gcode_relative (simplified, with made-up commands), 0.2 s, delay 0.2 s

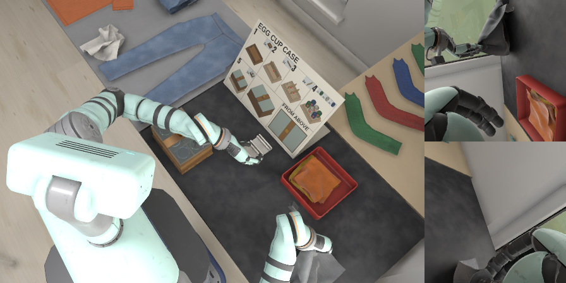R 434 -249 142, 2 -3 -100, 64 -77 4, 0, tips 15 36 103, 18 49 105, 4 48 104. L 450 79 203, 77 -3 -64, 3 100 0, 37, tips 13 -15 104, 18 -64 105, 3 -64 105. Base. Camera 87 -229 1228, 24 36 -90, 82 -57 0

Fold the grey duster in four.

T1 G91 G1 X-0.9 Y9.0 Z14.4 A0.1 B-0.3 C8.1 S0.0
T1 M100 (middle) -0.3 -1.0 0.2
